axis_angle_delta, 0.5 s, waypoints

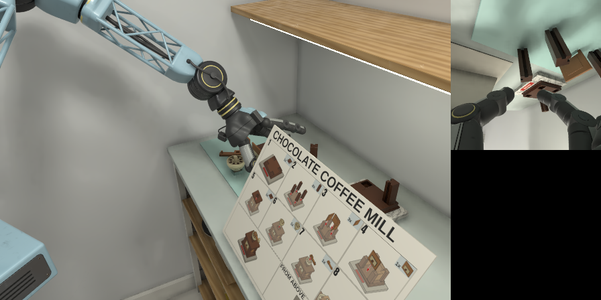R 677 -329 917, 9 -63 -77, 98 -6 16, 36, tips 0 -31 176, 30 124 157, 0 29 178, -30 124 157. Base. Camera -17 -640 1438, 71 47 -52, 51 -85 -8

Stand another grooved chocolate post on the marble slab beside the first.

position: 0.5 0.4 -4.2; rotation: -0.03 0.32 0.95 1.5; gripper: 3.6; thumb: 0.0 0.0 0.0; index: 0.0 0.0 0.1; middle: 0.0 0.1 0.0; ring: 0.0 0.0 0.1
base: 0.0 0.0 0.0
